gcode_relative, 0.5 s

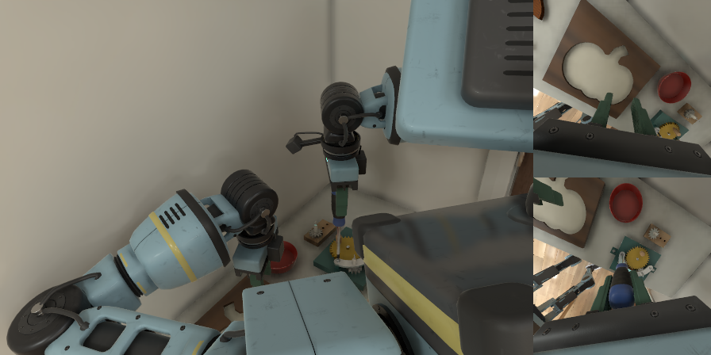R 486 93 198, 1 0 -100, 99 -16 1, 29. L 404 269 117, 9 -1 -100, 90 -43 9, 33. Base. Camera -118 282 695, 83 -7 -56, -15 -98 -9

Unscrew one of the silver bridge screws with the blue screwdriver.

T1 G91 G1 X-0.8 Y1.8 Z-0.1 A0.8 B0.7 C-63.0 S0.4
